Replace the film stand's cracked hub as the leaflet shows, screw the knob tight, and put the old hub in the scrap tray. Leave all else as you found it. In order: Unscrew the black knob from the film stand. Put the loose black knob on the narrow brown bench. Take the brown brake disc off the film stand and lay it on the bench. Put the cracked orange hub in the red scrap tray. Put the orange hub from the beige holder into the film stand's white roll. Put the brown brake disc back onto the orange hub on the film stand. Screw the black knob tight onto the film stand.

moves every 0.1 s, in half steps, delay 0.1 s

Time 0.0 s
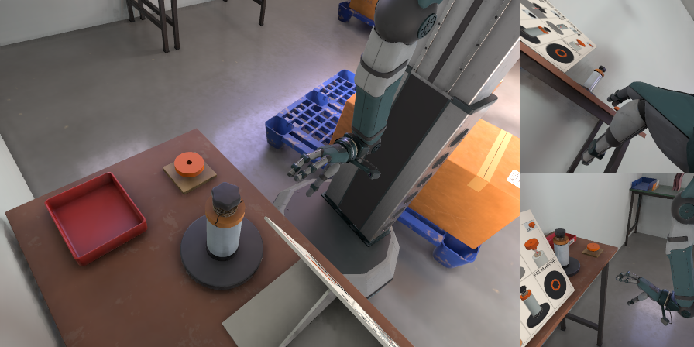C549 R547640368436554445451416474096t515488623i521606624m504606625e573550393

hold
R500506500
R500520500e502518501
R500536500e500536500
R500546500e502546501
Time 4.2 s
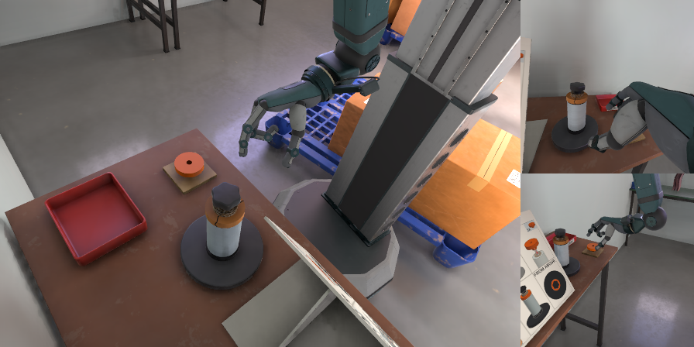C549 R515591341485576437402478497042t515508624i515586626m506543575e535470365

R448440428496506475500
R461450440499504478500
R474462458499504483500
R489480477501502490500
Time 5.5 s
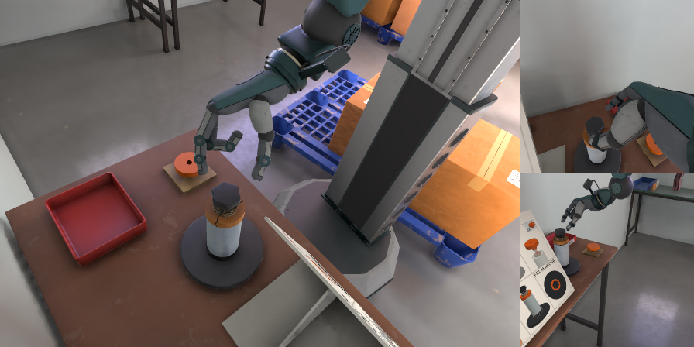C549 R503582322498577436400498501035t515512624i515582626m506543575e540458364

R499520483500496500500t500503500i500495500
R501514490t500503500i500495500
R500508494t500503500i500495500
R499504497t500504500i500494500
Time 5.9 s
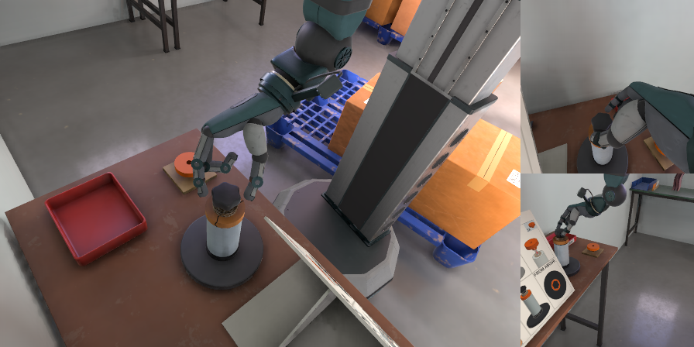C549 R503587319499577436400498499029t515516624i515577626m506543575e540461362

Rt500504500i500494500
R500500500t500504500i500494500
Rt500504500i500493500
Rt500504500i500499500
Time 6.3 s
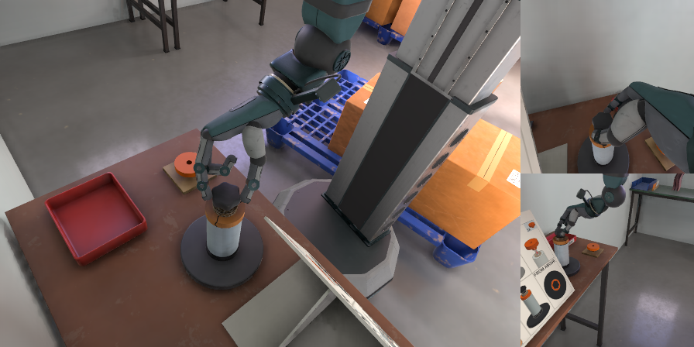C549 R503587318499577436400498499021t515521624i515571626m506543574e540462362

Rt500505499i501493498m500500499
Rt501515497i502482495m500500497
Rt502524493i504473491
Rt502526492i504472490m500500497
Rt502527492i505471490m500500497
Rm500500497
Rm500500497
R501498498506496502500m500500497
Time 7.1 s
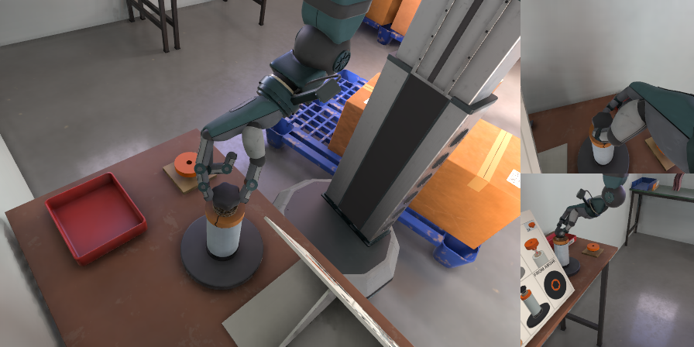C549 R503587318499577436400498499019t516522624i518569626m506544569e540462362

R499496497512492502500
R499496496518486502500m500500497
R500496494525482502500
R500496494526478505500m500500497
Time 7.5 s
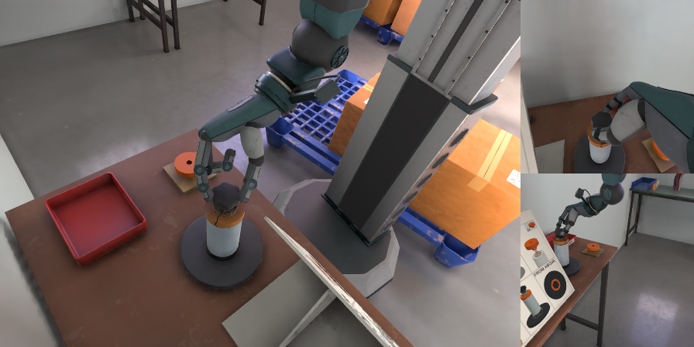C549 R502587319503583444400498492019t518522624i519568626m506544566e541458363

R501496492526476505500
R503496492526476505500
R503496491526474505500i500474490m500501499
R503496491523474506500
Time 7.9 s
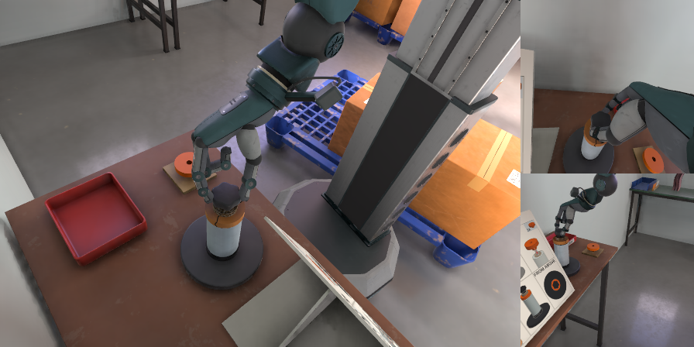C549 R502587318507592462403498476019t521521625i519567626m506544563e542455363

R504498493523474508500
R504500495523472508500t495529491m500501500
R504500493521472507500
R506500494520472509500t491528491
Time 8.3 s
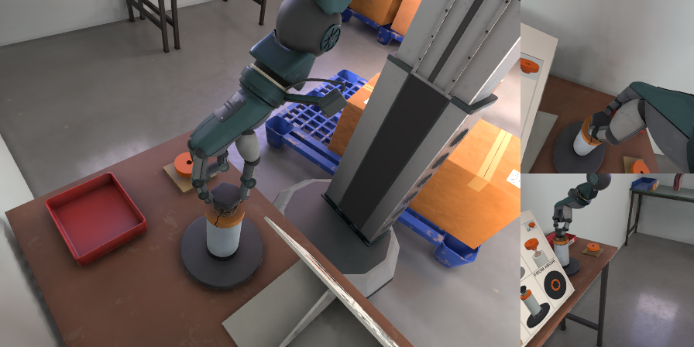C549 R502587318507597479410497457020t523521625i515567625m506545563e543453363

R506500494520470511500
R506500494518472510500
R506502494516472510500t489527492
R506502496514476509500
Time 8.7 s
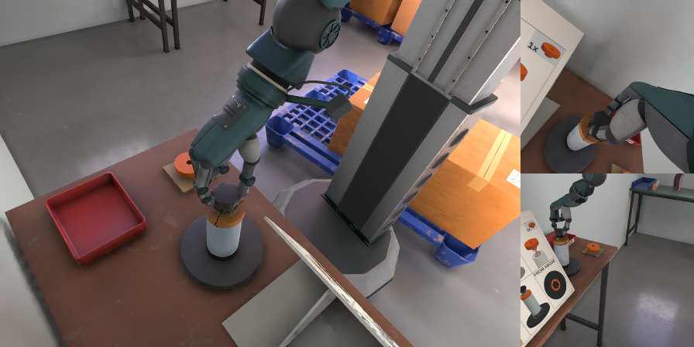C549 R502586318502600493420498440019t523522624i515567625m506545563e545452362

R505502497510482508500
hold
Rt492527491i505472490
hold
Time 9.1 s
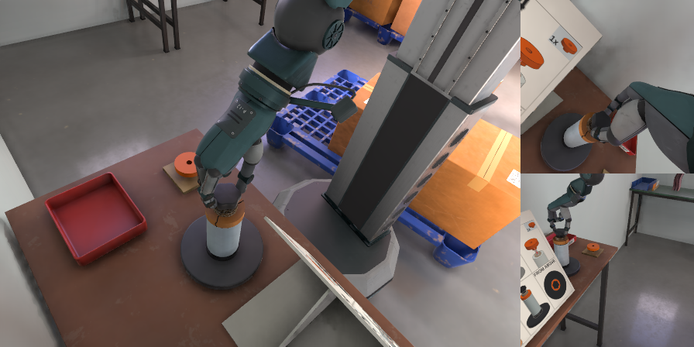C549 R503586317498600499427498432020t517522624i514568625m506545563e545452362

hold
Rt498528491
hold
R499500502
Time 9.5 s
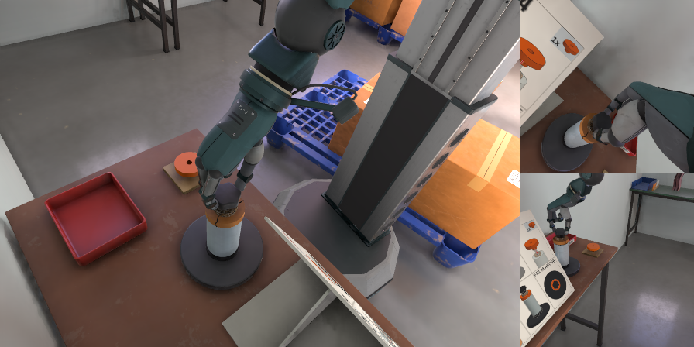C549 R503586317498600499427498432020t513521624i515568625m506545563e545452362

hold
hold
Rt501528492
R500500500500500500500
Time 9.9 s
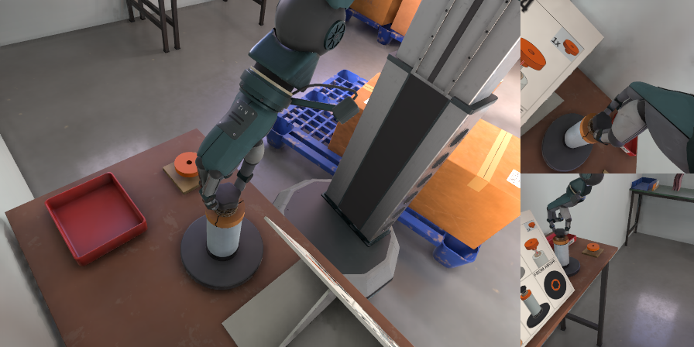C549 R503586317499600499427498432020t512521624i515568625m506545563e545452362

hold
hold
hold
Rt503527492i504474491
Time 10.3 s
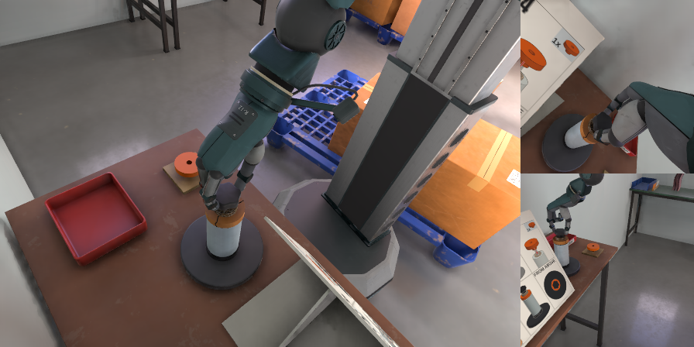C549 R503586317499600498427498432020t512521624i515568625m506545563e545452361

R496502505t501513497i502487497
R496502507t500499500i501500500
R497502508t500498500i500502500
Rt500496500i500504500
R501502504t501490500i500511500m500499503
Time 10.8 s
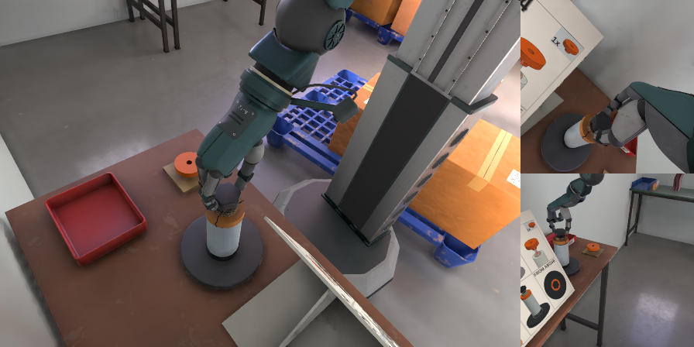C549 R503586317498600499427498432024t512519624i515571626m506545563e545452362

R507502504t502490500i500514499m500499506
R527500501500496500500t502494500i500511500
R544498500500494500500i500504500m500500506
R548498508500494500500t501500500i500499500m500500505
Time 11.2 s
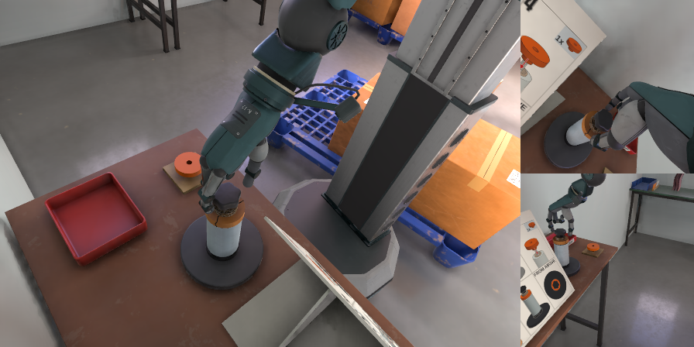C549 R507587318498600499428498431039t514510624i515585625m506544568e547451361

R542498520i500498500m500499505
R526498534500502500500i500496500
R511500544500506500500
R488500547501510498500i498493500
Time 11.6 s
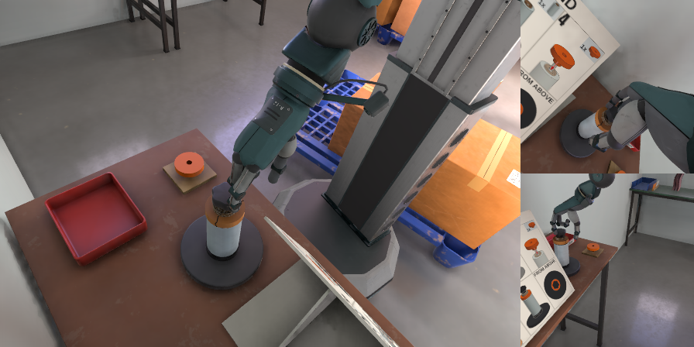C549 R514586322498600498429497430040t515510624i518588625m506543574e548448361

R467502542501512498500t500501500i496493500
R451502526500510500500
R448502504500508500500i497506500
R460502482500502500500i498509500
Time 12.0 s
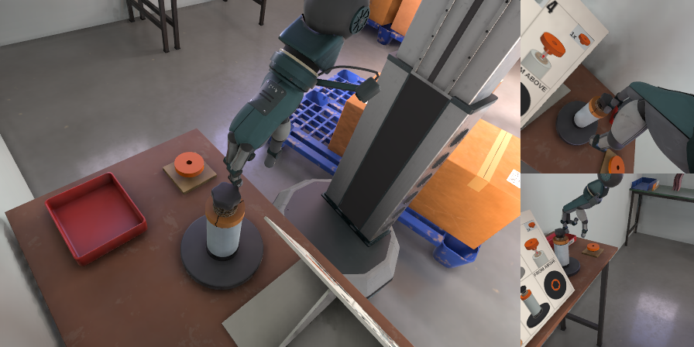C549 R509586328498600498425498434032t515511624i515573625m506543574e545449365

R475502466500498500500i499512500
R497502459500494500500i500511500
R518502458500490500500i501508500
R536500468502490501500
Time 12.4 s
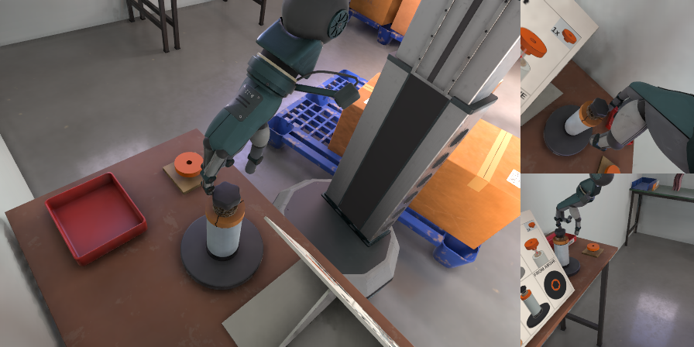C549 R505586322498600498426497433039t515511624i512588625m506543574e545450362

R544498483501490498500i503497501
R539498505i502494501
R530500523500500500500i502493501
R514500534500504500500i500492501
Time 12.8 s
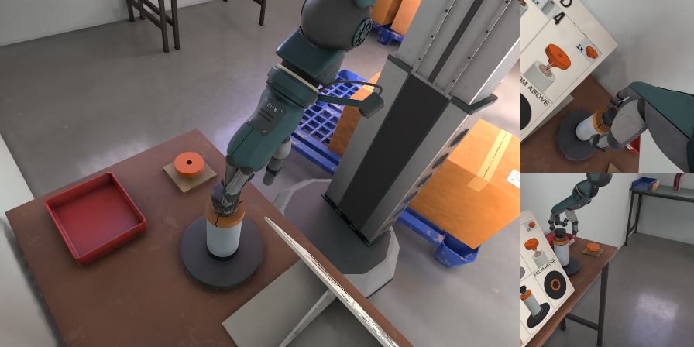C549 R513586320498600499430498429041t515511624i516591625m506543574e548449361

R496500543500508500500i499490500
R475500542501510498500i497489500
R458502536501512498500i496492499
R448502516500510500500i497502500
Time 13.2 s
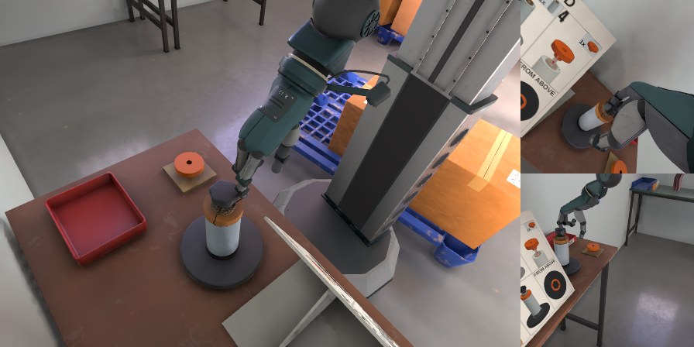C549 R513586327498600499427498432032t515511624i517574625m506543574e546448364

R454502493i497507500
R467500472500500500500i498510501
R484502459500496500500i499513501
R506502456500492500500i500512501
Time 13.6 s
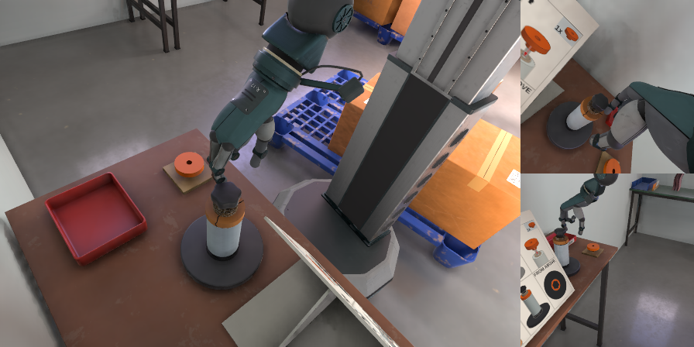C549 R505586326498600499425498434033t515511624i514576625m507543574e545450364

R529504459500490500500i501509500
R542500474500490500500i503500500
R544498494500492500500i503496500
R535498516i502494500
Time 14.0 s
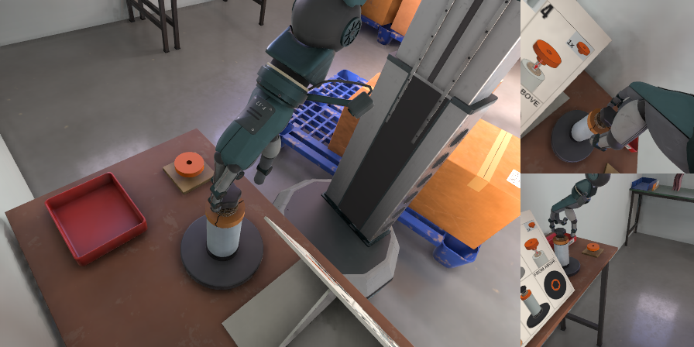C549 R510586319498600498429498430041t515511624i514590625m506543574e548449361

R522500529501502498500i501493500
R504500537501506498500i499492500
R485500544500510500500i499491500
R463502540500512500500i496492500
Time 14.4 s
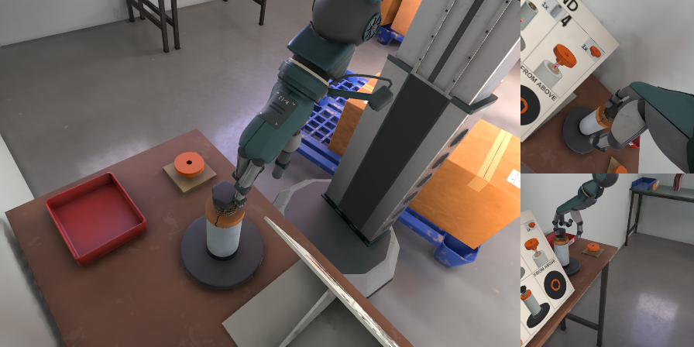C549 R515585324498600498428498430038t515511624i519584625m506543574e548448362

R451502528501512498500
R449502502i497505501
R460502482i497509501
R477502467500498500500i498513501
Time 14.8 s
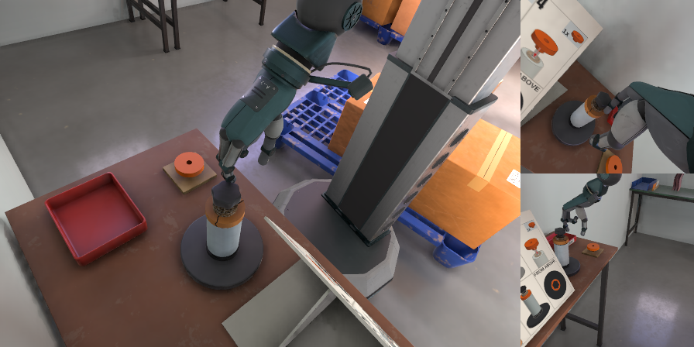C549 R507585328499600499424498435031t515511624i515571625m506543574e544449365

R494502456500494500500i499514500
R517502457500490500500i500512500
R535502463502488501500i502504500
R544500483500490500500
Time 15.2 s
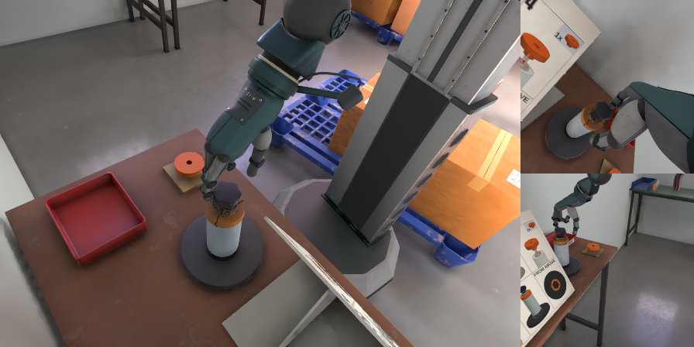C549 R507586320499600499427498432040t515511624i512591625m506543574e547450362

R540498505i503495500
R528498522i502493500
R514498534500504500500i501491500
R495500540500508500500i499491500
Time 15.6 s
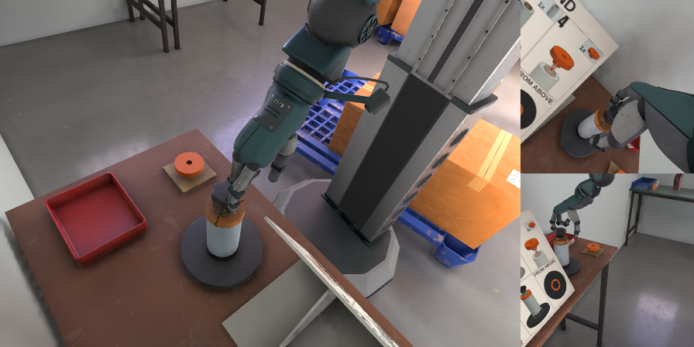C549 R514585321498600499429498429041t515511624i518590625m506543574e548448361

R475500544500510500500i497490500
R457502534501512498500i496494500
R446502516501510498500i496502501
R454502493i497507501
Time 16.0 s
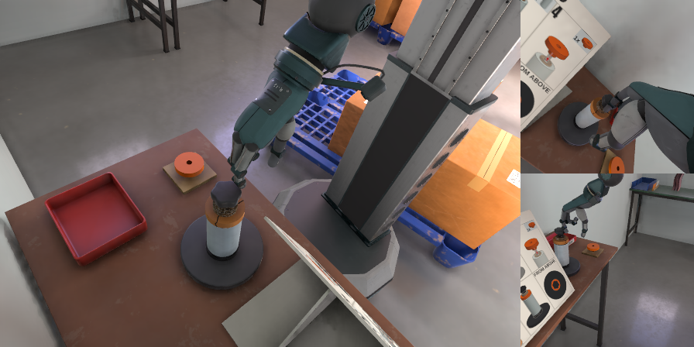C549 R510585328498600498425498434032t515511624i517573625m506543574e545448365

R467502472500500500500i498511501
R486502459500496500500i499513501
R502502456500492500500i500512500
R509504467i501507500
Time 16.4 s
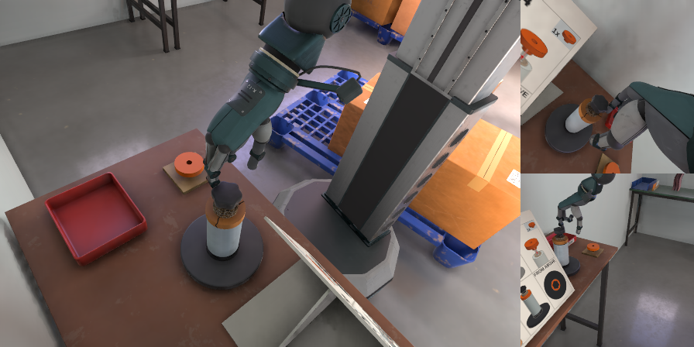C549 R505585324499600499425498434038t515511624i512585626m507543574e545450363

Ri503500500
Ri502498500
Ri502496500
Ri501495500
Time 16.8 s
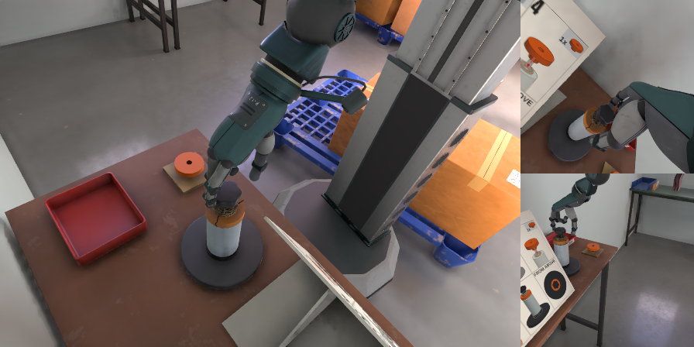C549 R506586321499600499427498432040t515511624i515589625m506543574e546450362

Ri501494500
R504498499i501493500
R516498495500496500500i501493500
R530498491500494500500i501492500
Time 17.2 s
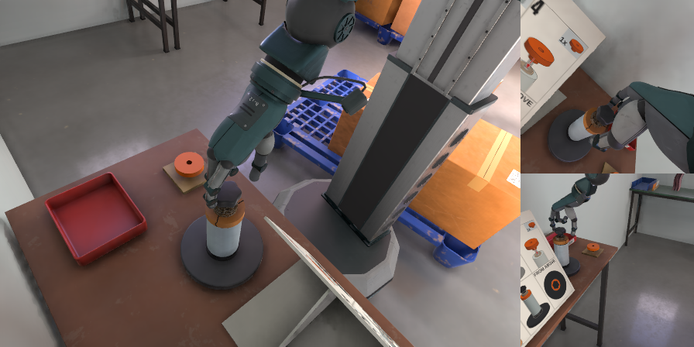C549 R506585320499600499427498432039t515511624i515588625m506543574e546450362

R540500499500494500500i501490500
R540498513500496500500i501489500
R526498530500500500500i500489500
R507498541500504500500i499491500
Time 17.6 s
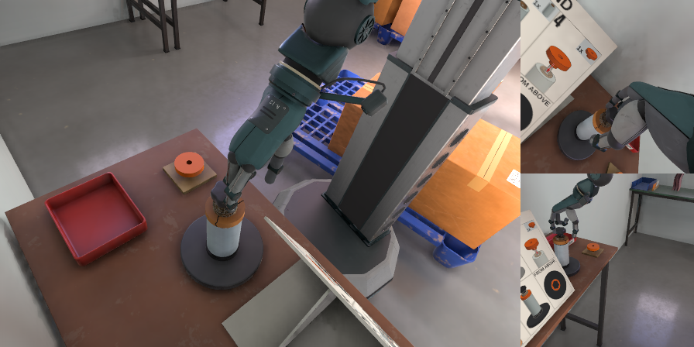C549 R514585321498600499430498429037t515511624i517582625m506543574e549448361

R486500542500508500500
R469500536500512500500i498500500
R461500523501510498500i498505500
R456502504500508500500i498508501
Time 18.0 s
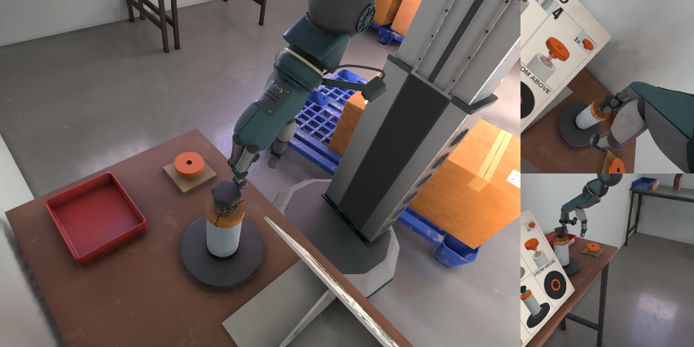C549 R511585328498600499425498433032t515511624i516573625m506543574e546447365

R463502485500502500500i498510501
R472500470i499512501
R493500460500494500500i500510500
R511500460500492500500i501507500
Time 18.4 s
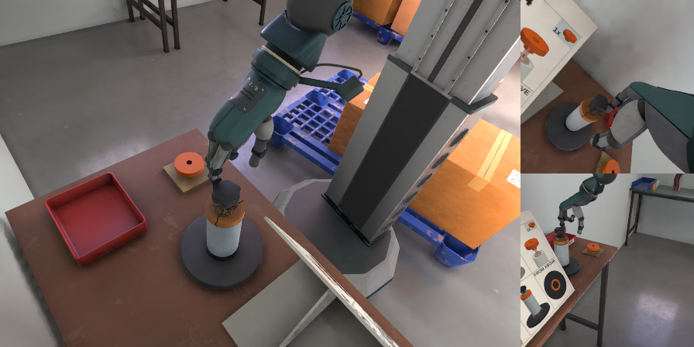C549 R505585325499600499425498434036t515511624i513582626m506543574e545449364

R530500468500490500500i503502500
R539500477500490500500i503497500
R531500489i502494500
Ri501492500
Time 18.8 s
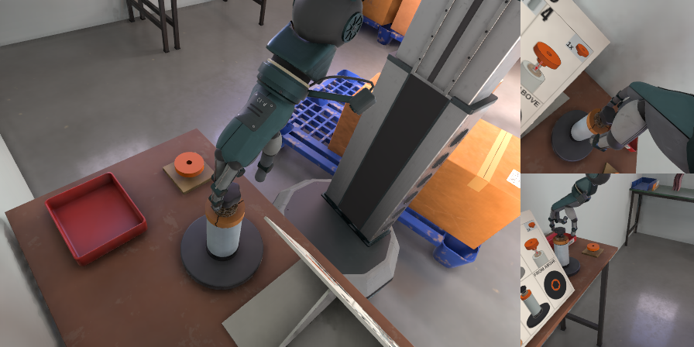C549 R510585319499600499429498430040t515511624i515590625m506543574e548449361

Ri501493500
Ri500493500
R502500501i500493500
R512500508
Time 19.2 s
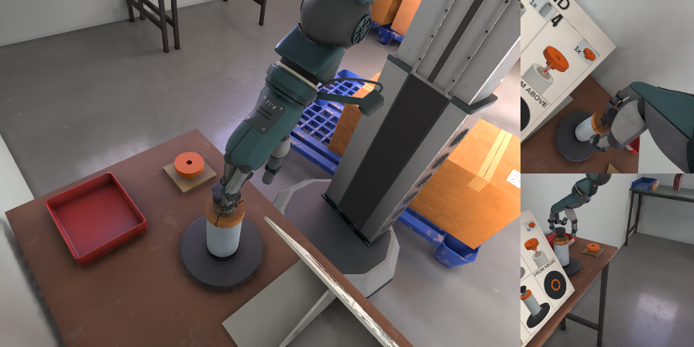C549 R511585319499600499429498429038t515511624i516585625m506543574e548449361

R522500516500498500500i499494500
R518500527500500500500
R507498534500504500500
R492498535500506500500
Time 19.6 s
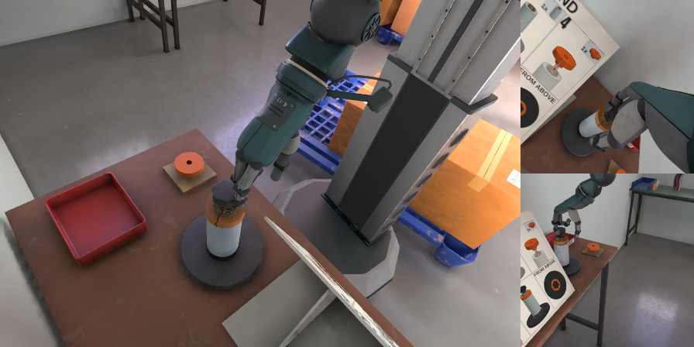C549 R515585322498600499429498429034t515511624i516579625m506543574e548447362

R481498532500508500500i499502500
R484500522i499505500
Ri499507500
Ri499507500
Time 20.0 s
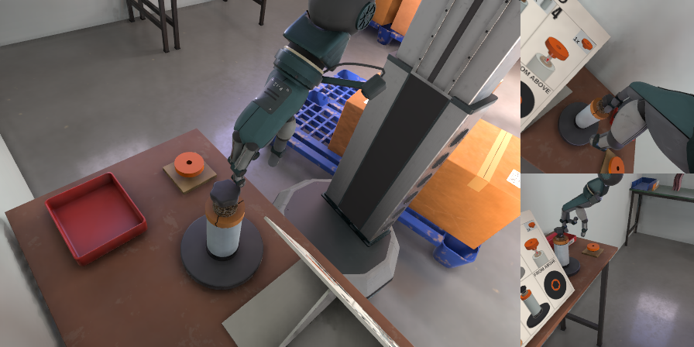C549 R513585328498600499426498432034t515511624i515577625m506543574e547447364

Ri499507500
Ri499508500
hold
Ri500509500
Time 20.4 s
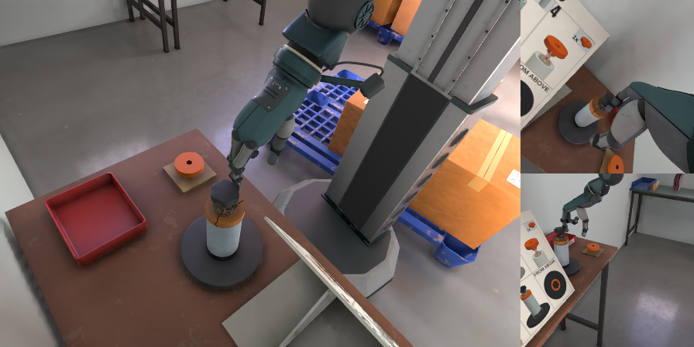C549 R513585328498600499426498432035t515511624i515579625m506543574e547447364

hold
R500502500i500510500
R507504511i500511500
R504506518500502500500
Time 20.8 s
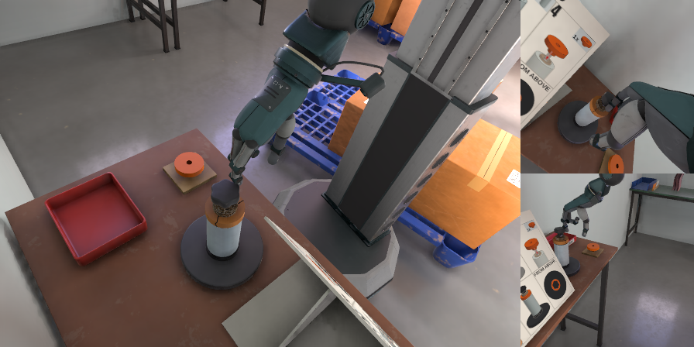C549 R513585329498600499426498432037t515511624i515584625m506543574e547447364

R480504516500506500500
R456502506500508500500i501502500
R446500490500506500500i500497500
R452498473i500494500
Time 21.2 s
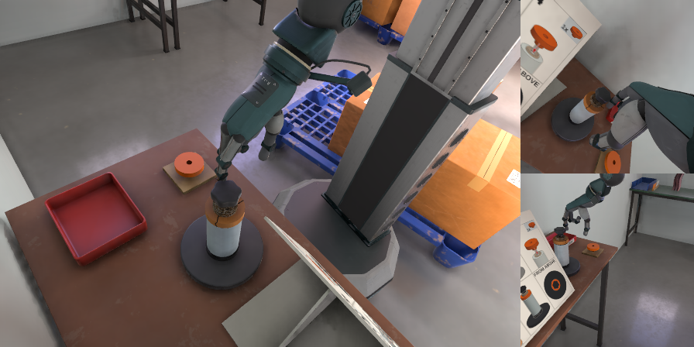C549 R506586330498600499423498436040t515511624i515589625m506543574e544448366

R463498458500500500500i500494500
R481498451502492501500
R501498448504482506500
R513498454509472511500
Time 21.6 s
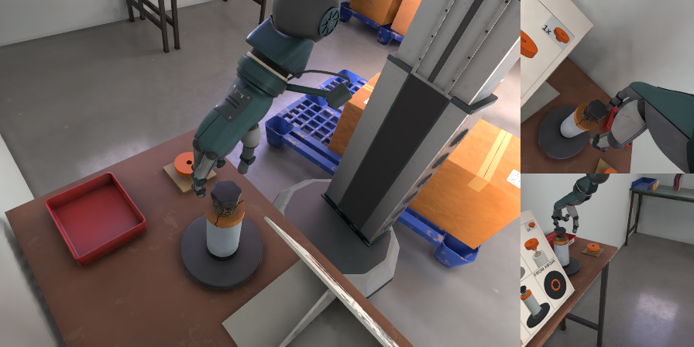C549 R502585320497600501428498431037t515511624i515583625m506543574e545451363

R513500473515464518500
R508500488518460523500
R507500498516458527500
R508502501515458530500
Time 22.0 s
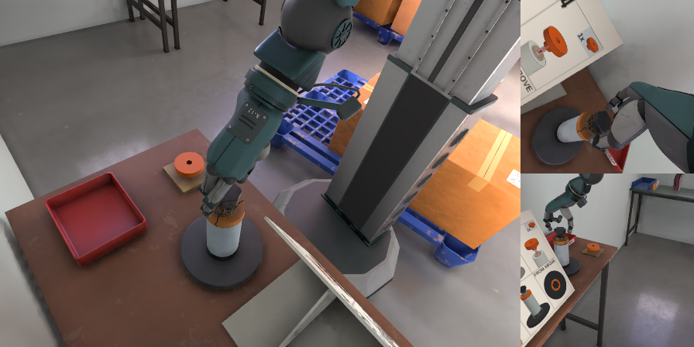C549 R503585317480597509450498413037t515511624i515583625m506543574e547451361

R509502499514458532500
R508504501513460536500
R506504502511462537500
R506504502508470532500
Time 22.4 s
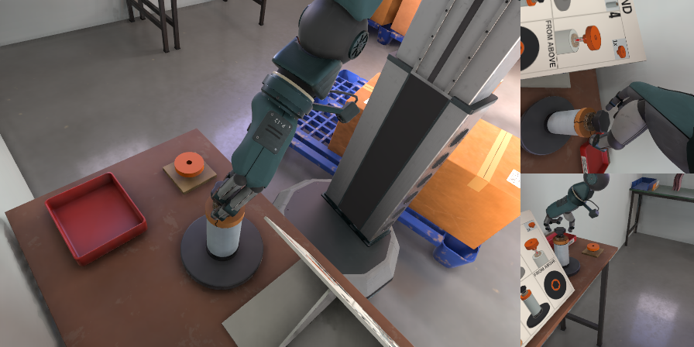C549 R504586317452587508479498402037t515511624i515583625m506543574e548453359

R504500499504484518500
R502500501
hold
hold
R502502501501494509500t500504500i500494500
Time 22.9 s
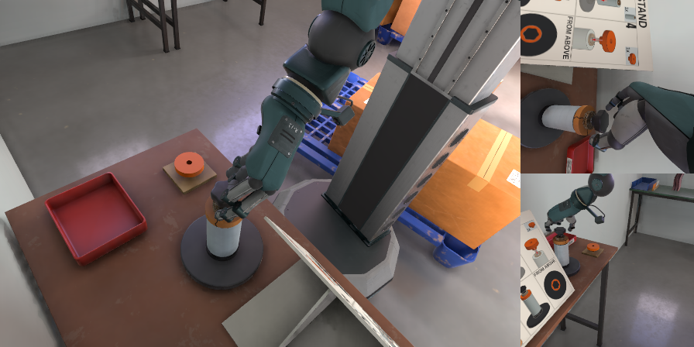C549 R504585317445583506486498401037t515511624i515583625m506543574e548454358

R504502501501488515500
R502502501501492511500i500495500
Rt500504500i500495500
hold
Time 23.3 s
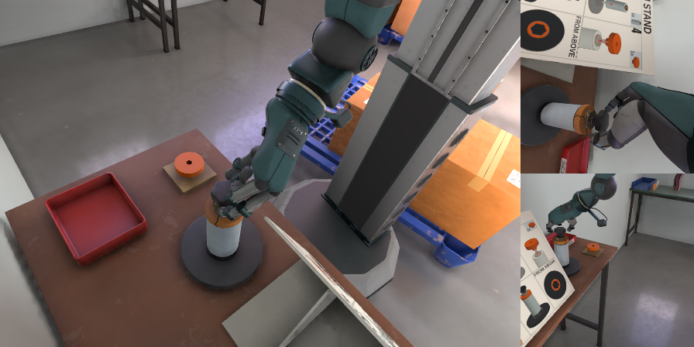C549 R504586317439579504492498400030t515515624i515577625m506543574e548456357

Rt500504500i500495500
Rt501504500i500496500
Rt501504500i500496500
Rt500504500i500496500
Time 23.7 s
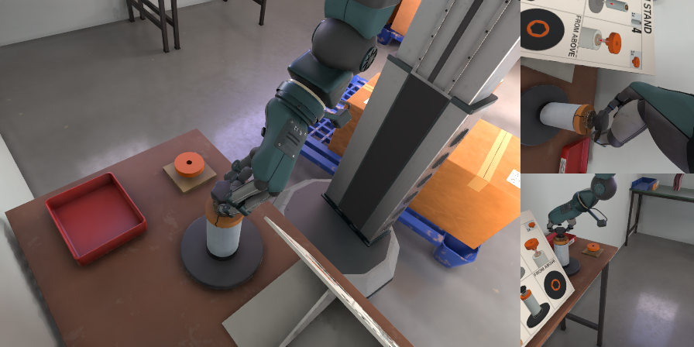C549 R504586317439579504491498400023t515519624i515572625m506543574e547456357

Rt500501500i500498500
Rt501506499i501493499m500500498
Rt501512498i502488497m500500497
Rt501514497i502486496m500500497
Rt501515497i502485496m500500497
R502500501499498502500i501486497m500500497
